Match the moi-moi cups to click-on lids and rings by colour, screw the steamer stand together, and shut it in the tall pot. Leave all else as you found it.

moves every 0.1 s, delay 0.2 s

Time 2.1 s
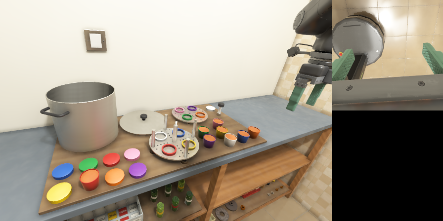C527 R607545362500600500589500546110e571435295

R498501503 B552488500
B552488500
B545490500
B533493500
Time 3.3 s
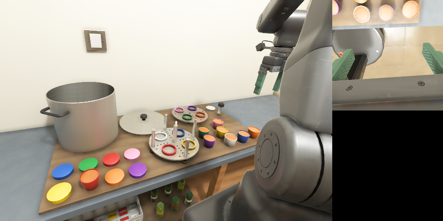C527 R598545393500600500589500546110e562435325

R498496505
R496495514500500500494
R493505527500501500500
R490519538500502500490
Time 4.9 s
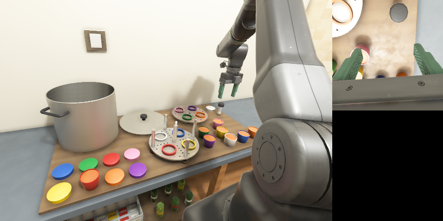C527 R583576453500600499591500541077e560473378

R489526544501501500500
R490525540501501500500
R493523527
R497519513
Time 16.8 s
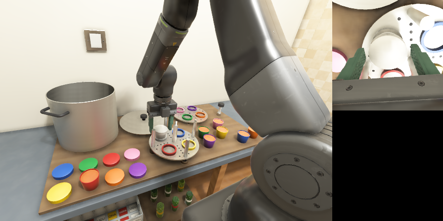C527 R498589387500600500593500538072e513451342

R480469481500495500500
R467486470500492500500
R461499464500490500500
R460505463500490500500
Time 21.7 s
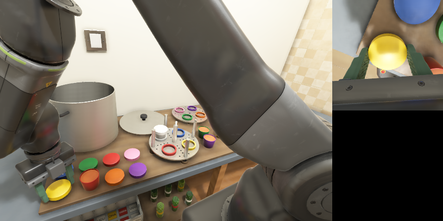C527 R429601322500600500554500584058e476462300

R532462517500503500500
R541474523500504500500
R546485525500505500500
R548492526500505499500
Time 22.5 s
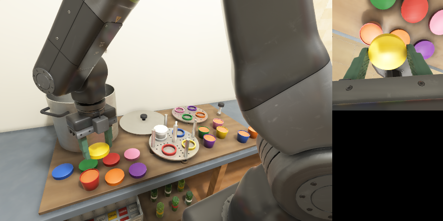C527 R459579340500600500563500578058e503443309

R549493527500505499500
R549494527500505500500
R549494527501505500500
R548494527501505500500
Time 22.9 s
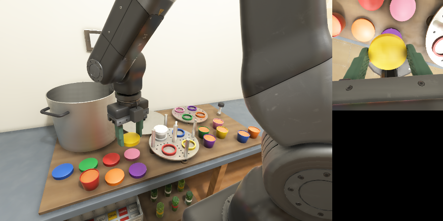C527 R480576352500600500569501573058e514439315

R548494526500505499500
R549494527500505499500
R549494527501505499500
R549494527501505499500
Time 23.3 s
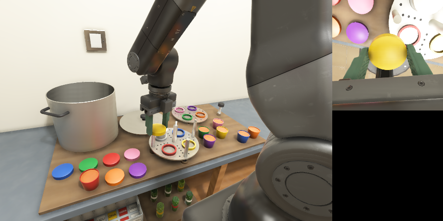C527 R500574364500600500574501567058e524437320

R548494527500505499500
R548494527500505500500
R548494527501505500500
R549493527501505499500
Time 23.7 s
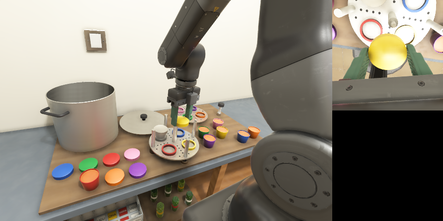C527 R521572376500600500579501562058e534437326

R549494527500505499500
R548494528500505499500
R548494528500505499500
R548495527500505499500
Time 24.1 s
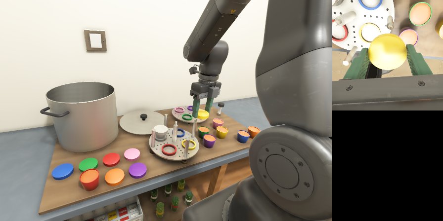C527 R542569388499600500583501555058e543438332

R547499527501505499500
R543512525501505499500
R537526521500504500500
R524539513500503500500
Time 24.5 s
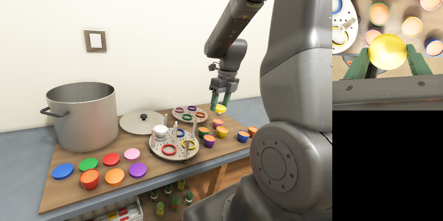C527 R562568400500600500587500549058e551441341

R512545506
R503538501
R500527500
R499513499
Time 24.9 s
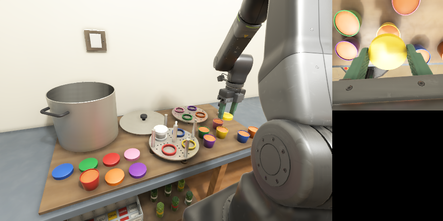C527 R571586405500600499589501546058e554451356

hold
R499499498
hold
hold
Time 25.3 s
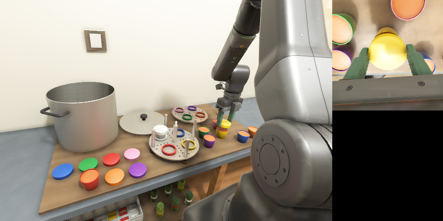C527 R571591405500600500589500546058e554453359

hold
hold
R499499498
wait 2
R499499499
hold
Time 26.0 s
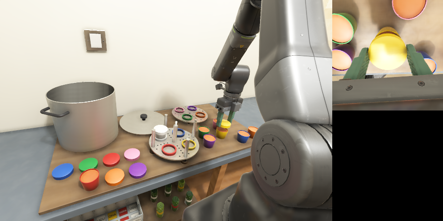C527 R571591405500600500589500546058e554453359

R500504499
R500511499
R500516500
R500516500
R500514499
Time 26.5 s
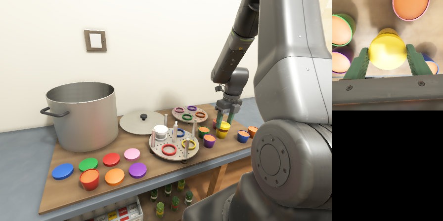C527 R571595405500600500589500546058e554456362

R499512498
R500512499
R500515498
R499513499
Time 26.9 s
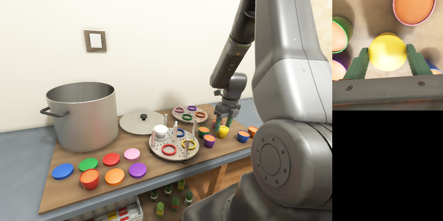C527 R571599405500600500589500546058e554459365

R500513499
hold
hold
hold
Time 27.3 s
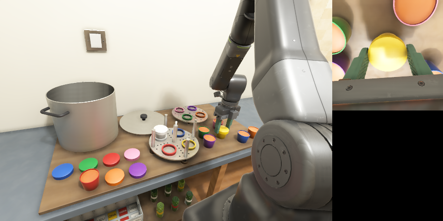C527 R571600405500600500589500546058e554460366

R499498499
R499485499
R497466498
R494452494
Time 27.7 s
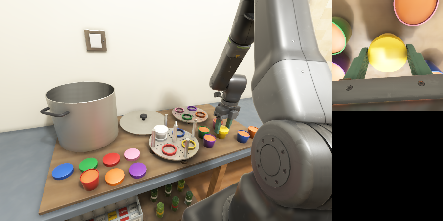C527 R571599405500600500589500546058e554458364

R485450489
R476456484
R466466478
R460475474
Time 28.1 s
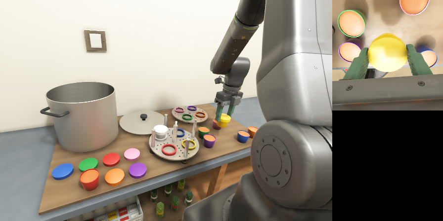C527 R565579401500600500589500546058e551445348

R457481472
R457484472
R456486471
R456491471
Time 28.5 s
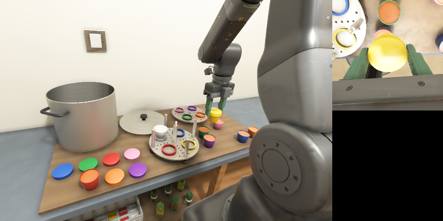C527 R547570389500600500589500546058e543438333

R459505473
R465520477
R477535486
R489543493
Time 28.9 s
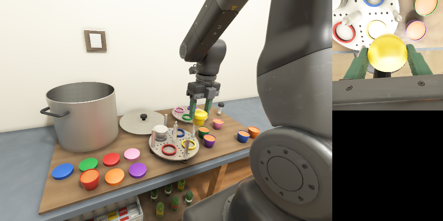C527 R530572378500600500589500546058e536436326

R497538498
R500526499
R501513499
hold
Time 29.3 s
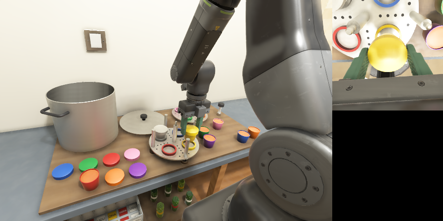C527 R527587376500600500589500546058e528443339

hold
R500499499
R500501499
R501506500
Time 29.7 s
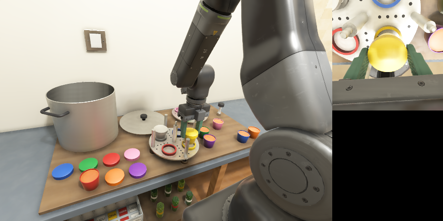C527 R527588376500600500589500546058e528444340

R501511500
R501513500
R500512499500500500514
R500506499
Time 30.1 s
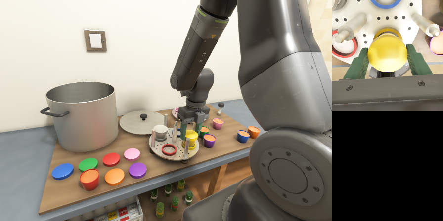C527 R528592376500600500589500546058e526447344

hold
hold
hold
hold
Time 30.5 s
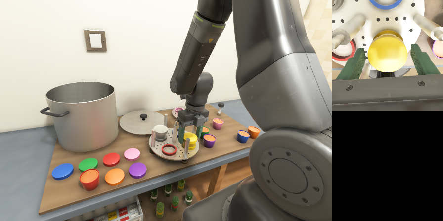C527 R528594376500600500589500546072e525448345

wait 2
R500488499
R498476498
R489468493500497500500
R477469488500494500500
R464482482500491500500
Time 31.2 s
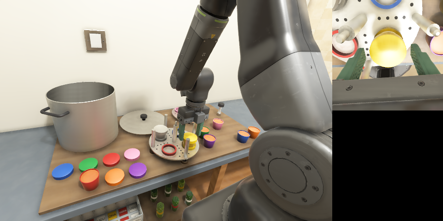C527 R527587376500600500589500546072e528443337

R456498477500489500500
R452507475500488500500
R452508475500488500500
R452508475500488500500
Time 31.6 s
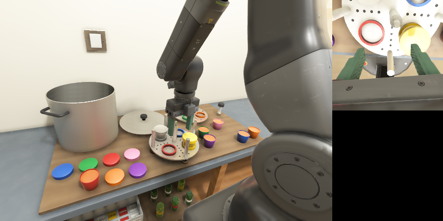C527 R511582367500600500581500558072e521441327

R451509477500488501500
R449509481500488501500
R448509485499488501500
R447509491499487501500
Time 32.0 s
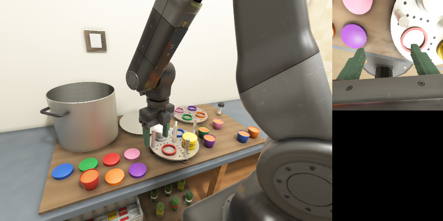C527 R490585357501600501569499572072e508444321

R448509497500487501500
R449508504500488500500
R454508508500489500500
R468512508500493501500
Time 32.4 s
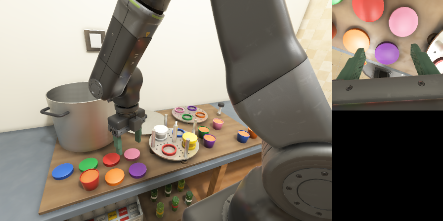C527 R467589353500600500555499584072e495451320

R484515505500496501500
R495510502
hold
hold
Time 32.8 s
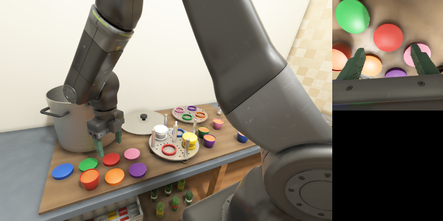C527 R454595356501600500546499589072e488457322

hold
hold
R502499500
R503499501
hold
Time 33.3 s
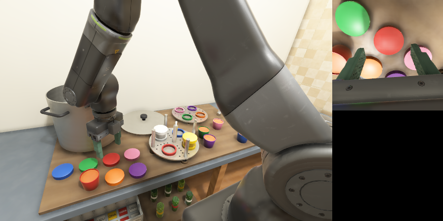C527 R455595356500600500546500589072e488457322

hold
hold
R501508500
R501517500
R501523500
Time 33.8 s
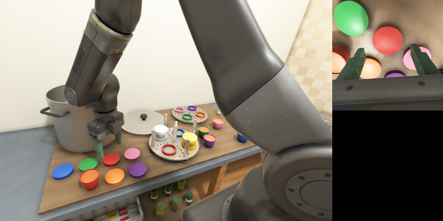C527 R455595357500600500546500589072e487458323

R502523500
R502519499
R501513499
R501506499
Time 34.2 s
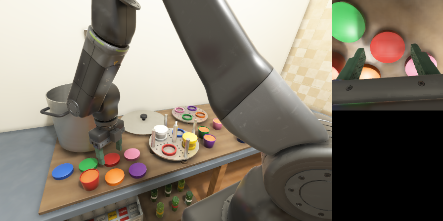C527 R455605357500600500546500589072e481464325

hold
R502500500
R502500500500500500473
hold
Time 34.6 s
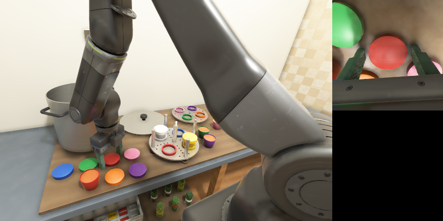C527 R455608357500600500546500589072e480465326

hold
hold
hold
hold
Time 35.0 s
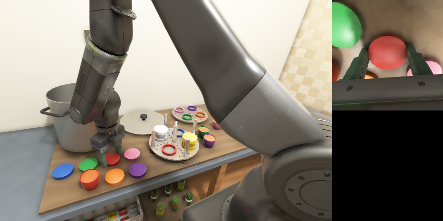C527 R455608357500600500546500589058e480465326

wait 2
R501489499
R500478496
R498469488
R494467478
R490471467
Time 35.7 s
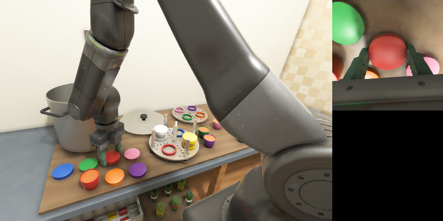C527 R455602355500600500546500589058e484460322

R489479460
R489484458
R490487461
R493497472
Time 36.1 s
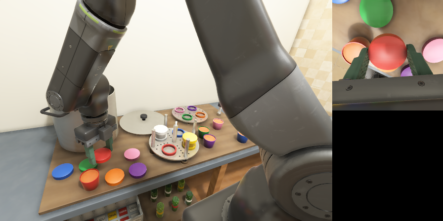C527 R450591341500600501546499589058e489452310

R496506485
R499507494
hold
hold
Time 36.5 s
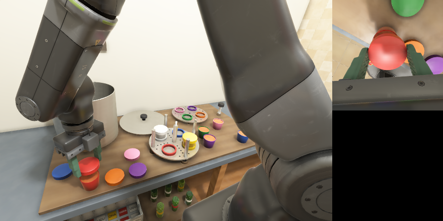C527 R448591330501600500546499589058e487452305

hold
R501508501
R501515501
R501517501
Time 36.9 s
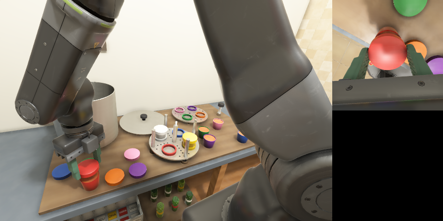C527 R448592330500600500546500589058e486453305

R501515500
R501513500
R501511500
R501510500
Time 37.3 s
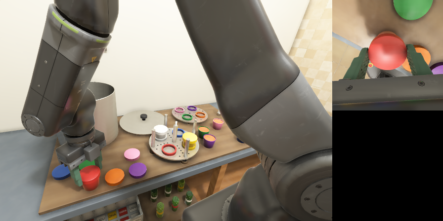C527 R448599331500600500546500589058e481458306

R501513500
R501514500
hold
hold
